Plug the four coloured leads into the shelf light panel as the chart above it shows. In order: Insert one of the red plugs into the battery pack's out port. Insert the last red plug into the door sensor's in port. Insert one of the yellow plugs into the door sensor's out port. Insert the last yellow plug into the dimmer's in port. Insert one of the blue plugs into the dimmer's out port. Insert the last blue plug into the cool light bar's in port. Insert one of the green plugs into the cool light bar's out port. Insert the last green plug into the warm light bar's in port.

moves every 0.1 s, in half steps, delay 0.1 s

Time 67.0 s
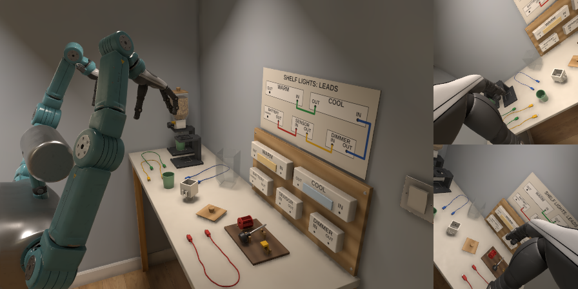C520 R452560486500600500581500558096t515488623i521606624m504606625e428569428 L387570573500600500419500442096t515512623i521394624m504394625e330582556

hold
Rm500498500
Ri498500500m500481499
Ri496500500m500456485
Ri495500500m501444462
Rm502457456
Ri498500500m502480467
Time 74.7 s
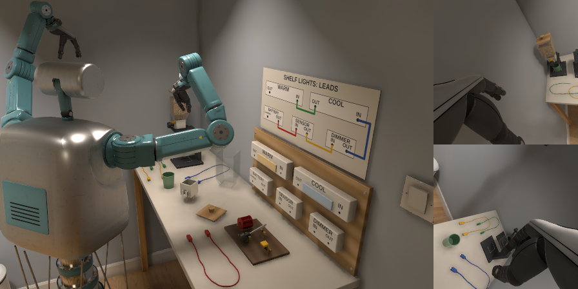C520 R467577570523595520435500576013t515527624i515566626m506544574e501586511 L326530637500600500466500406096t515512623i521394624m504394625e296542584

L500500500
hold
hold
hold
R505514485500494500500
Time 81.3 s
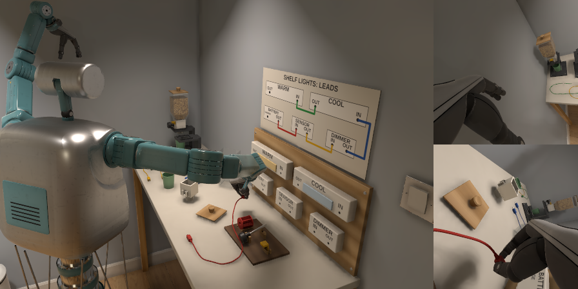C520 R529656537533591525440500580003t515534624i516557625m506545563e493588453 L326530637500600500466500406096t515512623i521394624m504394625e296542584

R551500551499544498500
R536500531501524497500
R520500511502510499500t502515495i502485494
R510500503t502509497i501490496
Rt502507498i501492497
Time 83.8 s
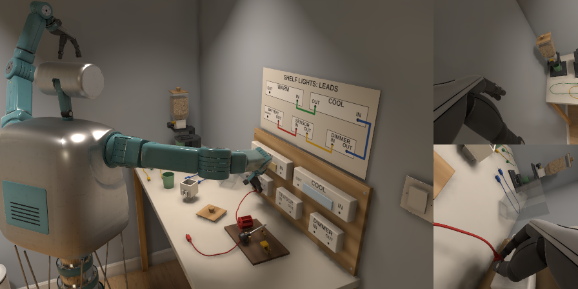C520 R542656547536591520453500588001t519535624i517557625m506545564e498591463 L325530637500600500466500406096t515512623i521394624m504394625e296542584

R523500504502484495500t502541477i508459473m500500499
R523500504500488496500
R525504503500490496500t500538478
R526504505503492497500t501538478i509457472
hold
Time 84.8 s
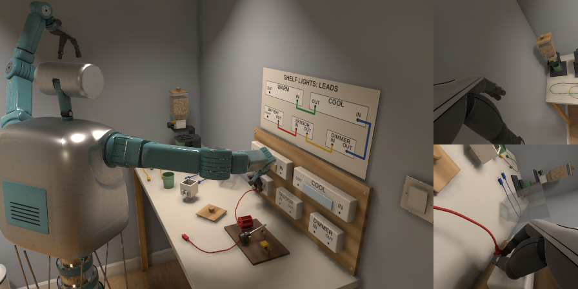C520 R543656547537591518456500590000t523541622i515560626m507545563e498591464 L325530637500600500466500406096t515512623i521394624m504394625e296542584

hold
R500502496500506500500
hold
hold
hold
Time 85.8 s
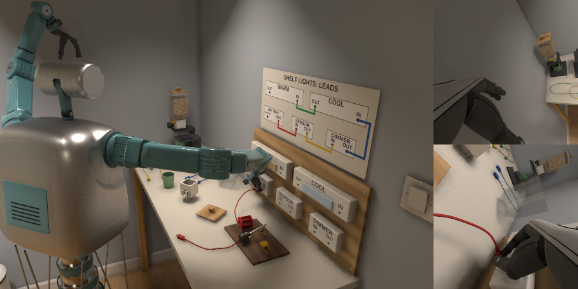C520 R543656548538591518459499591000t523541622i515561626m507545563e498591463 L326530637500600500466500406096t515512623i521394624m504394625e296542584

hold
hold
Rt499524488i506468485
Rt499506498i501492498
Rt500499500i500501500
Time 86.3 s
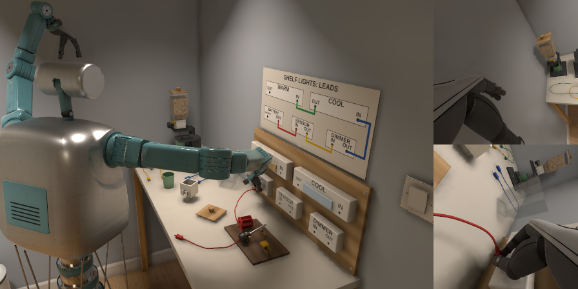C520 R543656548538591518459499591000t523540622i515561626m507545563e498591463 L326530637500600500466500406096t515512623i521394624m504394625e296542584

Rt500499500i500501500
Rt500499500i500501500
Rt500498499i500502499
Rt498495500i500503499m500500502
Rt494493501i500502499m500497504
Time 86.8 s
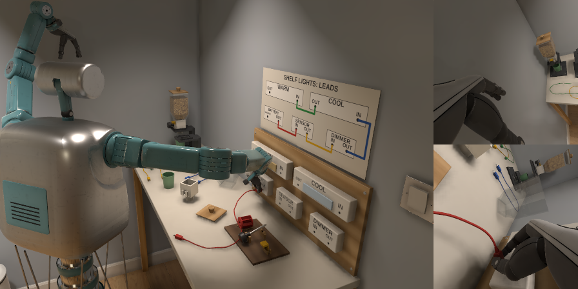C520 R543656547538591517459500591004t523536622i515564626m507545563e498591463 L326530637500600500466500406096t515512623i521394624m504394625e296542584

R500500500t493494502i500500499m500500505
Ri500499500m500498506
Rt497498501m500500507
Ri500499500
Rm500501504
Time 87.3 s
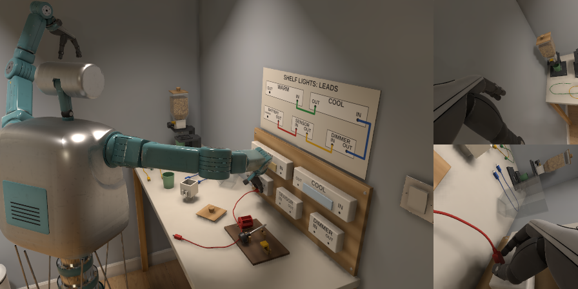C520 R543656547538591517459500591009t516530624i515565626m507543572e498591463 L326530637500600500466500406096t515512623i521394624m504394625e296542584

Rt499500500
R497500499
R491504493
R484508487
R480506487499500498500
R480504489
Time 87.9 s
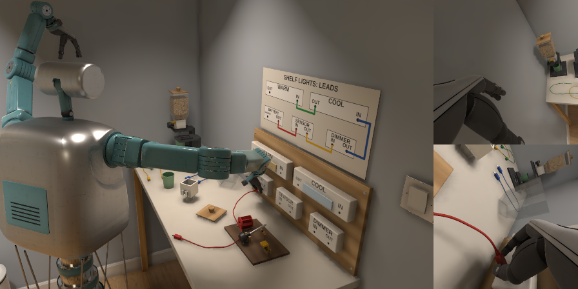C520 R540657545538591517459500591010t515530624i515564625m507544574e497589460 L326530637500600500466500406096t515512623i521394624m504394625e296542584

hold
R497502497
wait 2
Rt500501500
Rt500505500i500496500
hold
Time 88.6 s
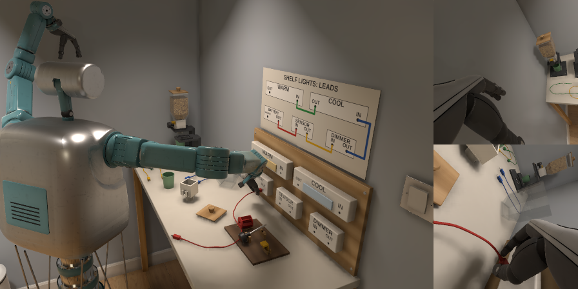C520 R538657545539591517459500591008t515531624i515564625m507544574e496589459 L326530637500600500466500406096t515512623i521394624m504394625e296542584

Ri500495500
Rt500504500i499500500
Rt500504500i500501500
Rt500504500
Rt500504500
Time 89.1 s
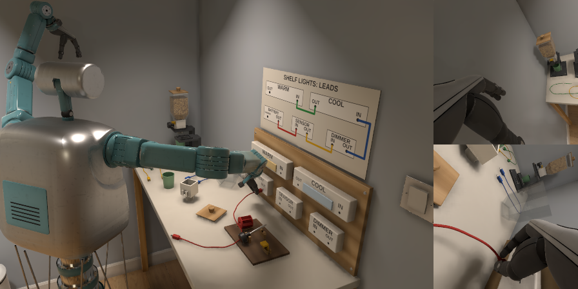C520 R538657545539591517459500591002t515536624i515561625m507544574e496589459 L326530637500600500466500406096t515512623i521394624m504394625e296542584

Rt500503499i501495499
Rt500506497i501490497m500500497
hold
Rt500507498i501492498m500500497
Ri501493498m500500497
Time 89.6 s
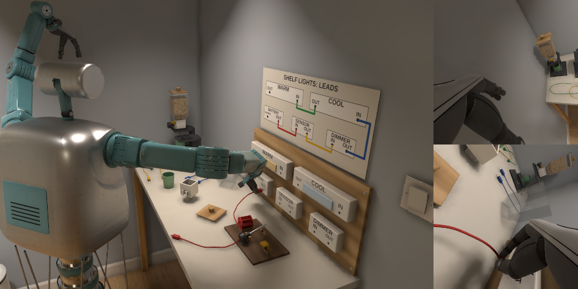C520 R538657545539591517459500591000t516539623i516557624m507544571e496589459 L326530637500600500466500406096t515512623i521394624m504394625e296542584

Ri501494498m500500497
Rt500508497i501492497m500500497
R508498503500498500500t500505498i501495498m500500497
R517496506502494499500t499504499i500496499m500500497
R521496504501492497500m500500499
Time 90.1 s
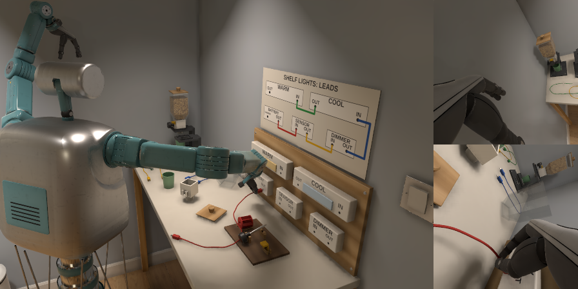C520 R538657545538591518457500590000t518540624i516556624m507544567e496589460 L325530637500600500466500406096t515512623i521394624m504394625e296542584

R527496502502492495500m500500501
R525496503
R520494507m500500502
R515498509t498505498i501495499
R513504510t498504499i501496499
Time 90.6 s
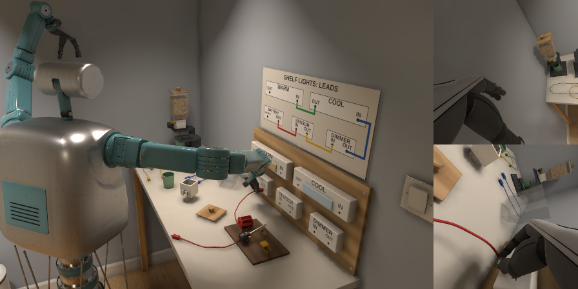C520 R540656545538590520453500589000t519540624i516556625m507544568e497590461 L325530637500600500466500406096t515512623i521394624m504394625e296542584

R514506507
R514508503
R520508503501498497500t497507498i500495499
R526504505501496497500t497508497i500494498
R529504508503496497500t497508497i500492498m500500499
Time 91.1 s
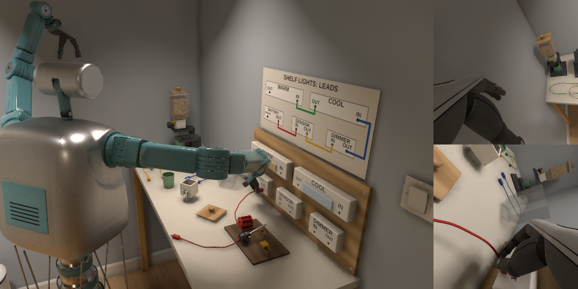C520 R540656545538590521452500588000t519540624i517556625m507544568e497590461 L325530637501600500466500406096t515512623i521394624m504394625e296542584

Rt497509497i501491497
R525504507500504496500t497511496i501490496m500500498
R517506506499508498500
R510508503499512498500
R500508500500516500500t496506498i500495499
